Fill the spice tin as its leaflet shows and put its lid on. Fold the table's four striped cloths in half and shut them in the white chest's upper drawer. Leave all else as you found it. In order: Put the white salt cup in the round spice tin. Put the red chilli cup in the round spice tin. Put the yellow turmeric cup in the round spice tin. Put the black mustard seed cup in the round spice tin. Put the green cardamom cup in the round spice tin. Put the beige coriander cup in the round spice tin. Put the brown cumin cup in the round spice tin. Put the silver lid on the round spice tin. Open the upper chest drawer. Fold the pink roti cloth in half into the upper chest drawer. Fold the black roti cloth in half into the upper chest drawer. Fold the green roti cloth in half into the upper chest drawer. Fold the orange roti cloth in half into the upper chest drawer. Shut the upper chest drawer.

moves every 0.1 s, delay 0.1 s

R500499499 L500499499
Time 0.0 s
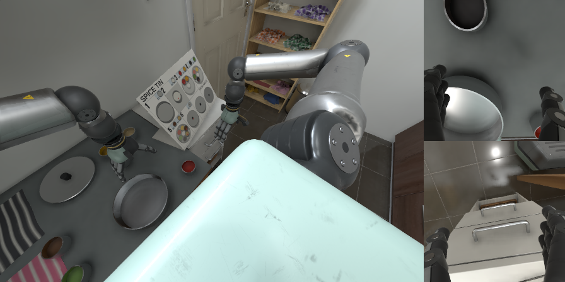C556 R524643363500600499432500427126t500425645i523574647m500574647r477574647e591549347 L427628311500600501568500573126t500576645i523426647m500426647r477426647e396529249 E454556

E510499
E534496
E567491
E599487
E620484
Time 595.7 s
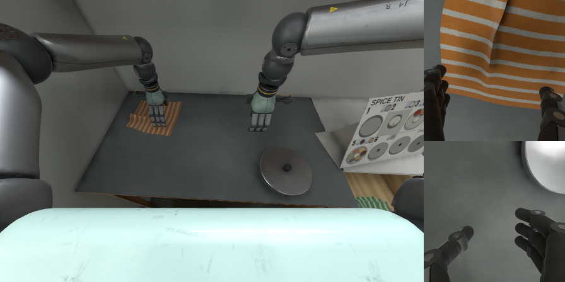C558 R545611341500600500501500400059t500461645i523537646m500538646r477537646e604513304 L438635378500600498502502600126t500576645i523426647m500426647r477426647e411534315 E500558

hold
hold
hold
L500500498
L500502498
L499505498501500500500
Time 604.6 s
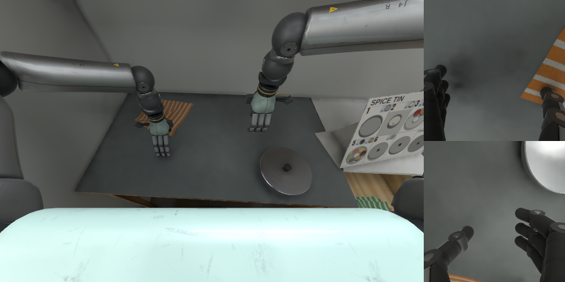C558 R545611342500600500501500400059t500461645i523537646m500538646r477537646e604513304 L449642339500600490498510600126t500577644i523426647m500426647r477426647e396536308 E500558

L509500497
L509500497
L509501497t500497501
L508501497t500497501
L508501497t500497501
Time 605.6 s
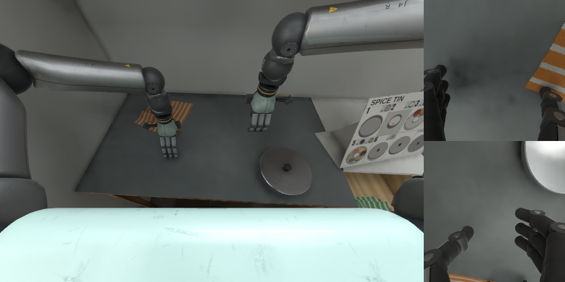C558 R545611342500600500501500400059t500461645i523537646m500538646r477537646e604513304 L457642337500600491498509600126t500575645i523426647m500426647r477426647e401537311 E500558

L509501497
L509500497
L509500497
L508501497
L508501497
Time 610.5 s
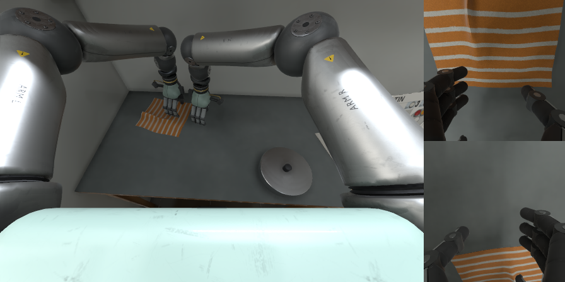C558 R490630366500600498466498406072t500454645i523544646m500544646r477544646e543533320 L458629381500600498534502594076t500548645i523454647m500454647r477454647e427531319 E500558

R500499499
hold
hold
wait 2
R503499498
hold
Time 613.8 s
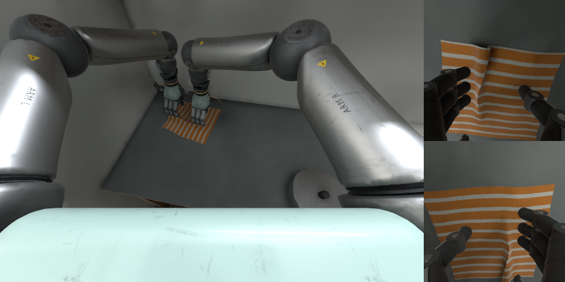C558 R491635367499600498465498406064t500459645i523541646m500541646r477541646e544537321 L459634383500600498535502594067t500543645i523460647m500459647r477459647e429535321 E500558

R503514500500501500500t500501500i500499500m500499500r500499500 L502513501t500499500i500501500m500501500r500501500
R502511500i500499500 L501511500t500496500i500503500m500503500r500502500
R501509499m500502500r500502500 L501509499t500501500i500499500m500499500
R501508499i500501500 L501507499
R501506499 L501506499i500499500m500499500
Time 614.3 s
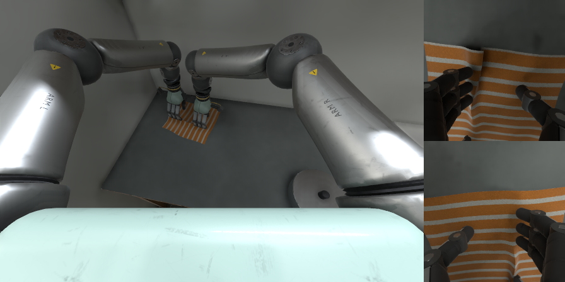C558 R492642368499600498464498407061t500460645i523538646m500539646r477539646e543541321 L459641384499600498536502593062t500540645i523461647m500461647r477461647e431539322 E500558

R501506499 L500506499
R501505499 L500504499e501510502
L500502499e503511501
R501500498 L500501498500501500500r500499500
hold
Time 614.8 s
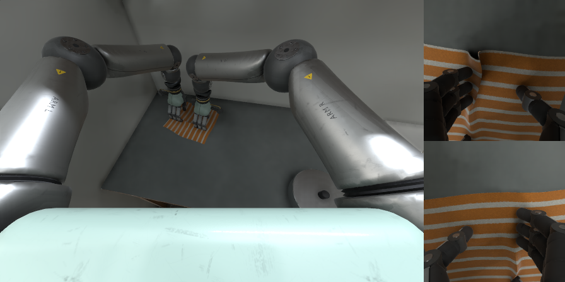C558 R492645368499600498464498407061t500460645i523539646m500539646r477539646e543543321 L459643384499600498537502593062t500541645i523461647m500461647r477461647e431542322 E500558

hold
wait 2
R501500499
R501501499
R501501499499501500500 Lt500500501
R501501499 L501501498
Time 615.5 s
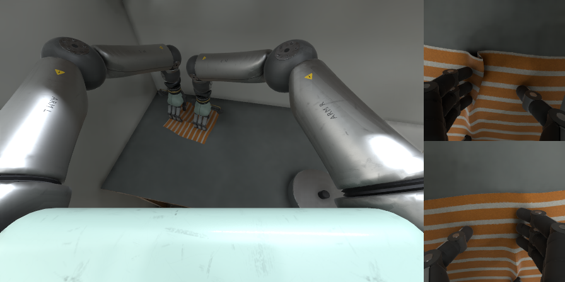C558 R492645368499600498463498407061t500460645i523539646m500539646r477539646e543543321 L459643384499600498537502593063t500541645i523461647m500461647r477461647e431542322 E500558

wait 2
Rt500499500
Rt500503500i500497500m500497500r500497500 Lt500497500i500503500m500503500r500504500
R501501498t500507500i500493500m500493500r500493500 L500502497t500493500i500507500m500507500r500507500
R500501497t500510500i500490500m500490500r500490500 Lt500490500i500510500m500510500r500510500
R500501496t500512500i500488500m500488500r500488500 L499501495t500488500i500512500m500512500r500511500
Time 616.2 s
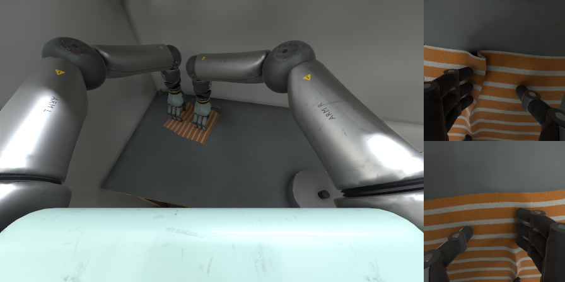C558 R492645368500600498463498407056t500461645i523536647m500535646r477536647e542543321 L459643384500600499537501593057t500539645i523465647m500465647r477465647e430542322 E500558

R500501495t500502500i500499500m500499500r500499500 L499501494t500488500i500505500m500506500r500506500
Rt500506500i500498500m500499500r500498500 L499502494t500492500i500505500m500505500r500505500
R500502495t500509498i500498499m500498499r500497499 L499502494t500494499i500504500m500504500r500504500
R500502495499500501500 L498502494t500493499r500504500
R499501495
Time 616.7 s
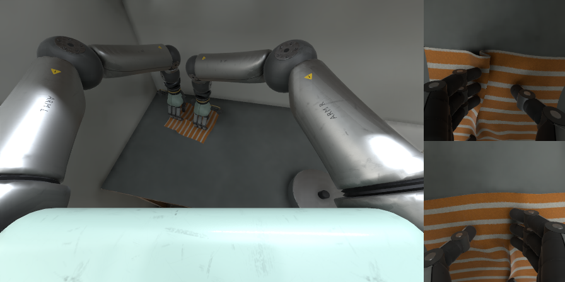C558 R492645367499600498463498407042t500467644i523528646m500528646r477528646e543543321 L459643383500600499537501593039t500532645i523475647m500475647r477475647e429542322 E500558

R499501495t500507499i500498500m500498500 L499502495
R499501495t500505500i500498500m500498500r500498500 L498502494t500497499i500501500m500501500r500502500
R499501495t500505500 L498501494t500493498i500503499m500503499r500503499
R499501495m500498500 L499501495t500492498i500504499m500504499r500504499
R499501495t500505499i500498500r500499500 L499501495
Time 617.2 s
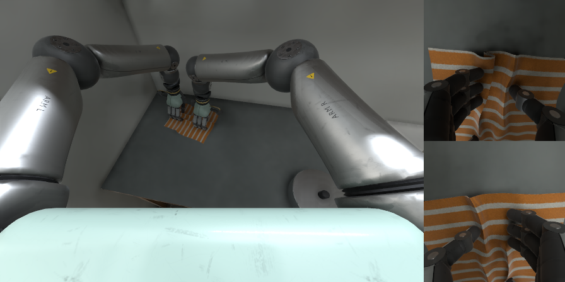C558 R491645366499600498463498407036t500471644i523526646m500525646r477525646e544543321 L458643382499600498537502593031t500527644i523478646m500478646r477478646e428541321 E500558

Rt500505499m500498500r500498500
R500501495t500505499i500498500 L499500496t500496500i500502500m500502500r500502500
hold
Rt500505500i500499500m500499500r500499500 Lt500499500
Ri500499500m500499500r500499500
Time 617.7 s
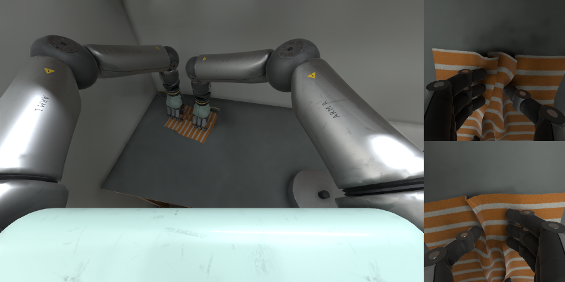C558 R491645365499600498463497407031t500474644i523523646m500523646r477523646e544543321 L458643381499600498537502593026t500524644i523481646m500481646r477481646e427541321 E500558

Ri500499500
Rt500505499i500498500m500498500r500498500 Lt500500501
R500501497 Lt500497500i500501500m500501500r500501500
L500500497t500496499i500502500m500502500r500502500
Rt500504499i500499500m500499500r500499500 L499501496t500495499
Ri500499500m500499500r500499500 L499501495499500500500i500502500m500502500r500502500
Rt500504500 L499500495
R500500497i500499500m500499500r500499500 L499500495t500496499i500502500m500502500r500502500
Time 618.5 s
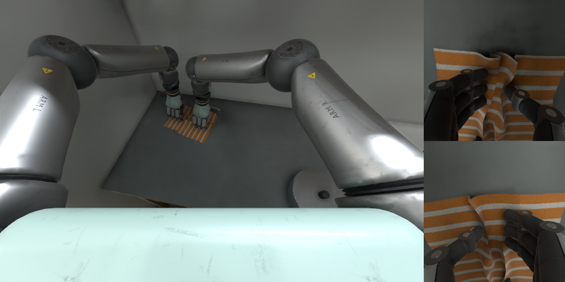C558 R491645365499600497463497407026t500477643i523521646m500520645r477521646e544543321 L458643380499600498537502593021t500522644i523484646m500483646r477483646e426541321 E500558

Ri500499500m500499500 L499500496t500496499
Rt500504499i500499500m500498500r500499500 L499500496
R500501497i500498500r500498500 L500500496499500501500t500496500i500501500m500501500r500501500
L500500496i500501500m500501500r500501500
L500500496
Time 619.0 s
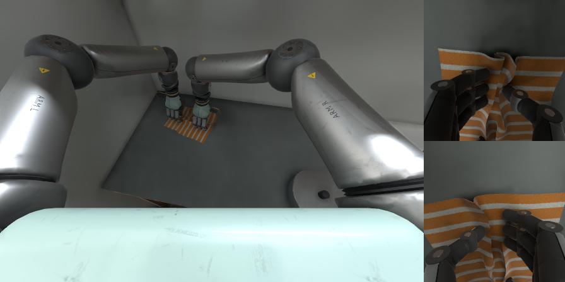C558 R491645365499600497463497407022t500479643i523519645m500519645r477519646e544543321 L457643379499600497537503593017t500519644i523485646m500485646r477485646e425541321 E500558

Rt500503500m500499500 L499500496i500502500m500502500r500502500
R500500497r500499500 L499500496t500496499
Ri500499500 L499501496m500502500
Rt500503499m500499500r500499500 L499501496i500501500r500502500
Ri500499500r500499500 L499500496i500501500
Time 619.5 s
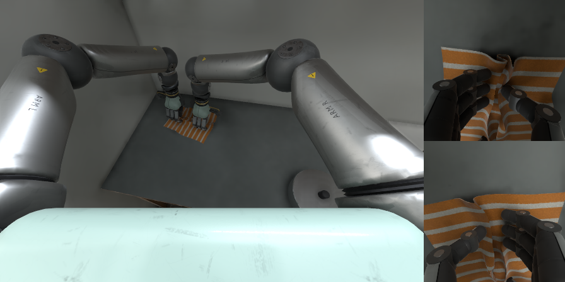C558 R490645364499600497463497407020t500480644i523518645m500518645r477518646e544543321 L457643378499600497537503593014t500518644i523487646m500487646r477487646e424541320 E500558

Rt500503499i500499500m500499500 L499500496m500501500
Rt500502500r500499500 Li500501500
Rm500499500 Lt500497500i500501500m500501500
Ri500499500r500499500 Lr500501500
Rt500502500m500499500 Lt500497500i500501500m500501500
hold
Ri500499500m500499500r500498500 Lt500496499i500502500r500501500
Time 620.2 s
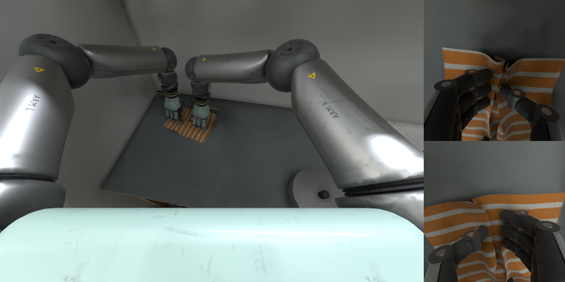C558 R490645364499600497463497407014t500484643i523517645m500516645r477517645e544543322 L456643377499600497537503593010t500516644i523489646m500489645r477489646e423540320 E500558

Ri500498500m500499500 Lm500502500
Rt500501500 Lr500501500
Rt500501500m500499500 Lt500497499r500502500
Ri500498500m500499500r500499500 Lt500497499i500501500m500502500
R501499499t500499500i500500501m500501500r500501500 Lt500499500i500499500m500499500r500499500
R501498499t500489502i500510502m500510502r500509502 L501499499t500510501i500488501m500489501r500488501
R501495499t500478502i500521501m500521501r500521501 L501495499t500523502i500477502m500477502r500474502
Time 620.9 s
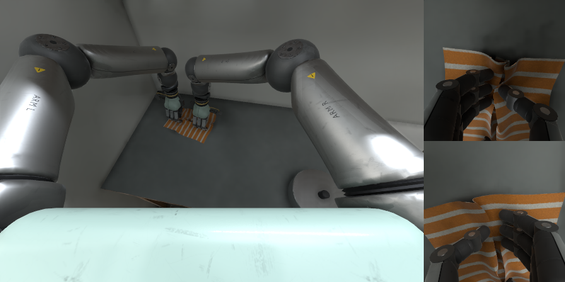C558 R490645364499600497463497407013t500484643i523516646m500515645r477516646e544543322 L456643377499600497537504593008t500515643i523490646m500489646r477490646e423540320 E500558

R501491498t500474502i500524501m500524501r500523501 L501491499t500527501i500472501m500477501r500477501
R500488498i500518500r500518500 L500488499t500522501i500478500m500478500r500479500
R499489497 L499488499m500487499r500488499
R498491497499499500500 L498490499499499500500
R497494496 L497494498t500502500
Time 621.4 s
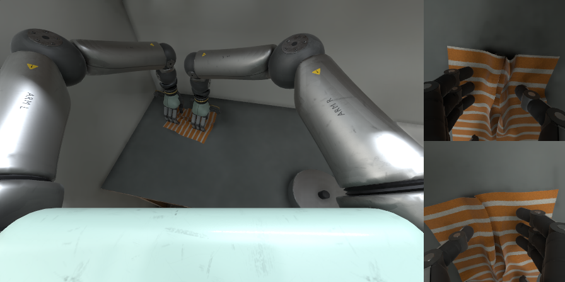C558 R490641364499600497463497407063t500459645i523540647m500540647r477540647e544540321 L456639377499600496537504593063t500541645i523460647m500461647r477461647e423538320 E500558

R495495496499500501500 L496496498499500501500
R495496495499500501500 L495496498499500501500
R495496494 L495496499
R495496494499499500500 L495496498499499500500
R495496494498499501500 L495496498499499501500
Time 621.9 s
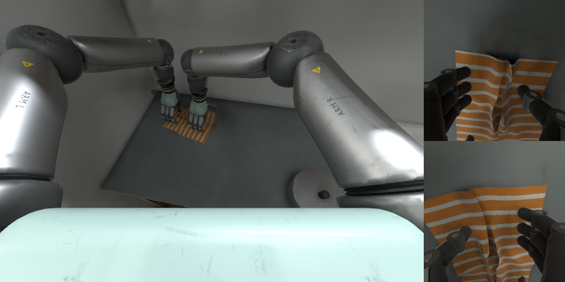C558 R487638361498600495464495407065t500458645i523541647m500540647r477541647e543539321 L453637377498600495536506593066t500542645i523459647m500459647r477459647e422537319 E500558

R495497495 L495497498499499501500
R496497495 L496497498
R495497495499499500500 L495496498499500500500
R495496495 L495496498498500501500
R495496494499500501500 L495496498
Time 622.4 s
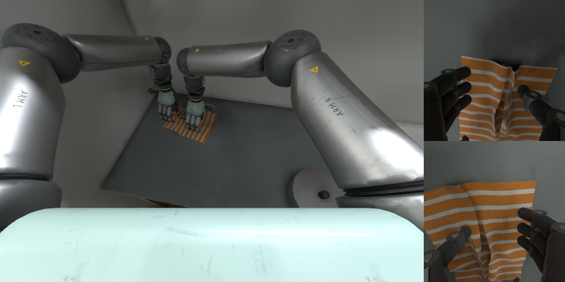C558 R484637359498600492465492407065t500457645i523541647m500540647r477541647e541539320 L450635376497600492535509593066t500542645i523459647m500459646r477459647e422536319 E500558

R496496494499500501500 L495496498
R496496495 L495496498499499500500
R495496495499499500500 L496496499
L498497499
R500499498
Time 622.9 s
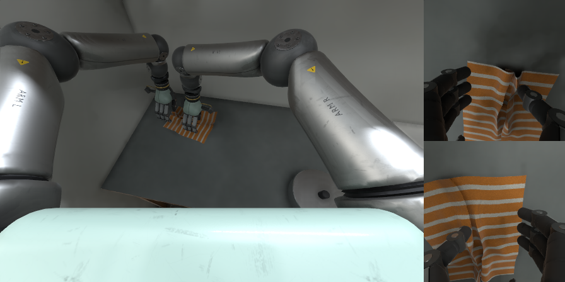C558 R481635357497600491466490406065t500457645i523541647m500540647r477541647e539538320 L448634376497599490534510593066t500542645i523459647m500459646r477459647e421535319 E500558

L500499498500500501500
hold
hold
L501499499
B492500500
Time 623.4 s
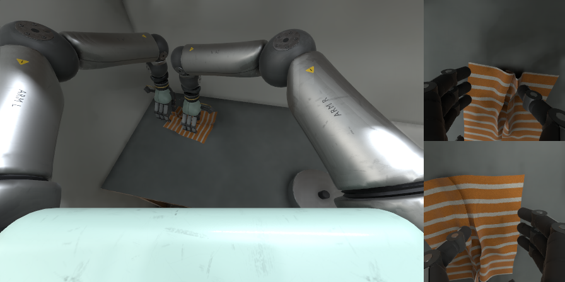C558 R481635357497599490466490406065t500457645i523541647m500540647r477541647e539538320 L447634376496599490534510593066t500542645i523459647m500459646r477459647e422535319 E500558

B477500500
B462501500
B457501500
B461500500
B475500501
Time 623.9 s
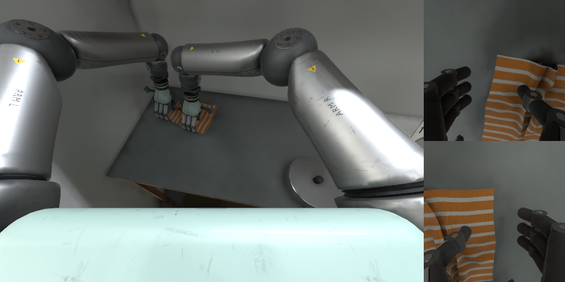C558 R481634357497600491466491406065t500457645i523541647m500540647r477541647e539538322 L447633376496600491534510594066t500542645i523459647m500459646r477459647e421535321 E500558

hold
hold
hold
hold
hold
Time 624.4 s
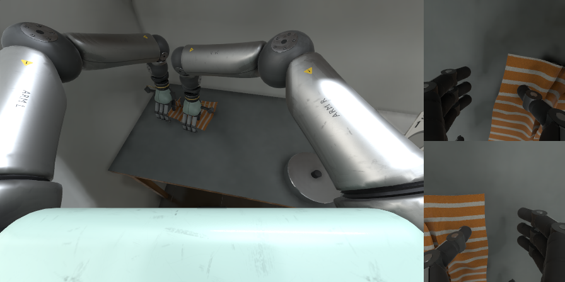C558 R481636357497599490466490407065t500457645i523541647m500540647r477541647e539538318 L447635375496599490534511593066t500542645i523459647m500459646r477459647e422535318 E500558

hold
hold
hold
hold
hold
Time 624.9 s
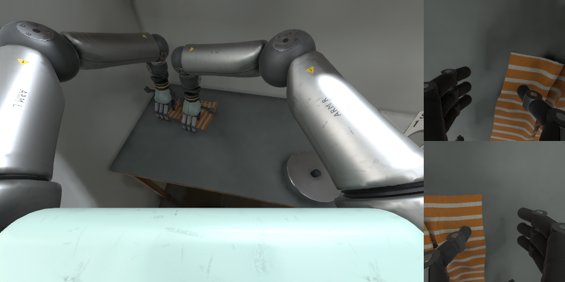C558 R481636357497599490466490406065t500457645i523541647m500540647r477541647e539538319 L447634376496599490534511593066t500542645i523459647m500459646r477459647e422535319 E500558

R501501497 L501500497
R501504497 L500503497
R501509497 L500509497
R501512497 L500512497
R501512497 L500513496
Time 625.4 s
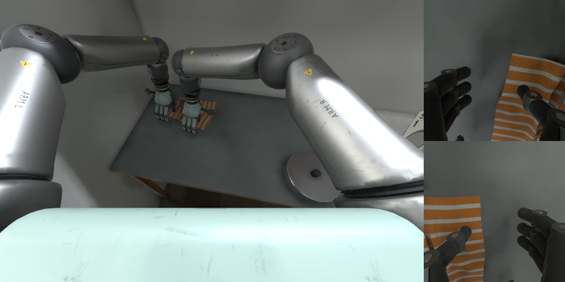C558 R481639356497599490466490406065t500457645i523541647m500540647r477541647e539541320 L447638375496599490534510593066t500542645i523459647m500459646r477459647e421537319 E500558

R501511497 L501511496
R501509497 L501507497
R501507498 L501506498
R501504499 L501504498
R501502499 L501502498
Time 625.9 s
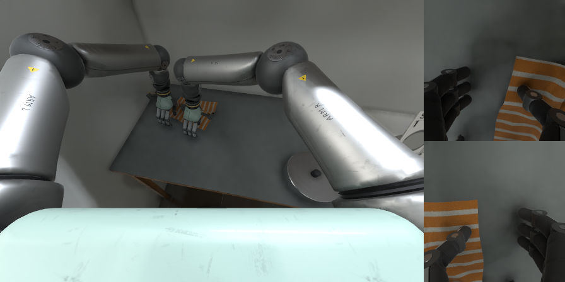C558 R481644356497600491466490406065t500458645i523541647m500540647r477541647e538544320 L447642375496599491534510594066t500542645i523459647m500459646r477459647e421540320 E500558

R501502499 L500502498
hold
hold
Rt500499500 Lt500501500
R501501498 L501501497
R502501496 L501501496
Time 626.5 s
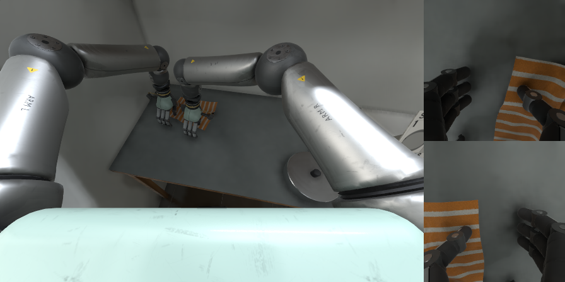C558 R481644356497600491466491406065t500458645i523541647m500540647r477541647e538544320 L447642375497600491534509594066t500543645i523459647m500459646r477459647e420540320 E500558

R503501495499499501500 L502501494499499500500
R504501494t500499500 L503501492
R505501494 L504501491t500499500
R505501493499499500500 L504501490
R505501493t500501500 L503500490t500497500
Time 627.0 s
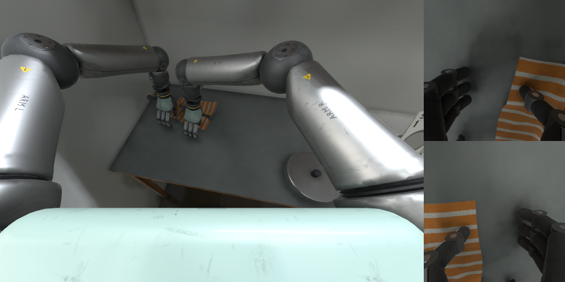C558 R482644354496600491468491406067t500455645i523541647m500540647r477541647e542543321 L448642372497600491533509594069t500545645i523459647m500459646r477459647e418539319 E500558

R505501493t500502500 L503500491499499500500
R505501493t500503500 L503501491t500496500
R505501493498499500500 L503501491
R505501493t500504501 L503500491t500495500
R505501493 L502500491498499501500
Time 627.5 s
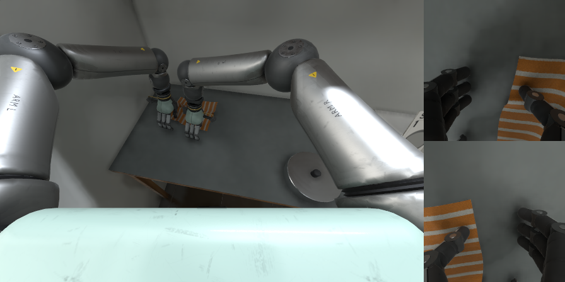C558 R483644352496600491469490405068t500455645i523541647m500540647r477541647e544543322 L449642369497600491532509594068t500544645i523459647m500459646r477459647e415539318 E500558

R505502492499500500500t500505501 L502500491
R505502493t500505500 L503501491
R505502492499499500500t500506500 L503501491500500500500t500495499
R504502492 L503501491499499500500
R504502492 L503500491
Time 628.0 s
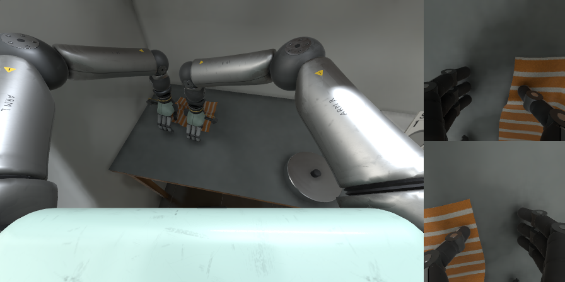C558 R485644350497600492470491405067t500456645i523541647m500540647r477541647e547542322 L450642365497600491530510595065t500542644i523459647m500459646r477459647e413539317 E500558

R504502493498500500500t500506500 L503500491t500497500
R505502492498499500500 L502500492500499500500
R505502492 L502500492
R505502492 L503500491t500499501
R505502492t500506500 L503500491
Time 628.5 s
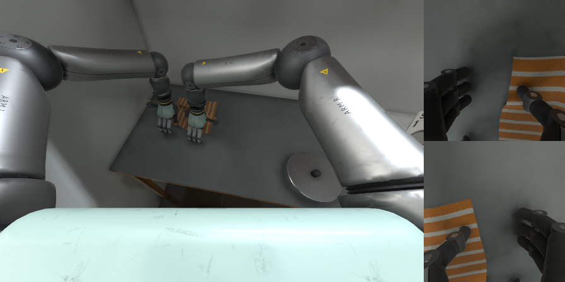C558 R486644347497600491472491405066t500457645i523541647m500540647r477541647e550542322 L451642361497600491529509595065t500541644i523459647m500459646r477459647e411539316 E500558

R505502492498499500500 L503500492499499500500
R505502492 L503500492
R504502493 L503500492
R504502494 L502500493499500501500
Rt500504499 L502500495
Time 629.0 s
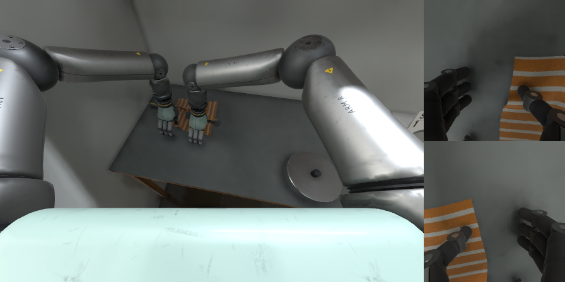C558 R487644345497600491473490404064t500458645i523541647m500540647r477541647e552541323 L452642358497600491527510596066t500543645i523459647m500459646r477459647e410539316 E500558

hold
R502502496 L501501498499500500500
Lt500498500
Rt500502500
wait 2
Rt500502501 Le508491502
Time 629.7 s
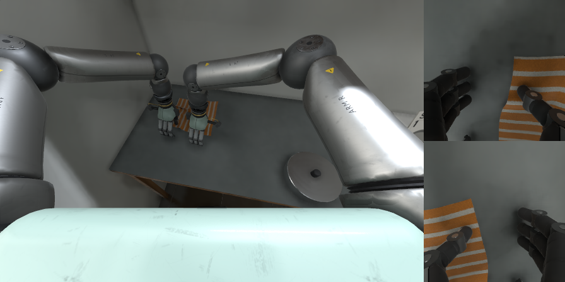C558 R488644345497600491472490404064t500459644i523541647m500540647r477541647e552541323 L452642358497600491527510596066t500542645i523459647m500459646r477459647e409539316 E500558

Rt500501501 Le514483503
Le517480503
Le517480502
Rt500501500 Le518481502
Le517483501
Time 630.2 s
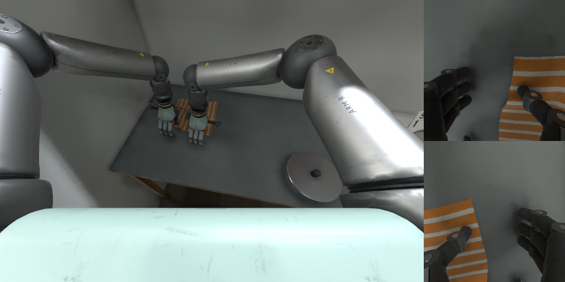C558 R487644345497600491473490404064t500458645i523541647m500540647r477541647e552541323 L452642358497600491527510596066t500542645i523459647m500459646r477459647e416527316 E500558

L500501498t500499500e516487501
hold
Rt500500501
hold
hold
L501501497
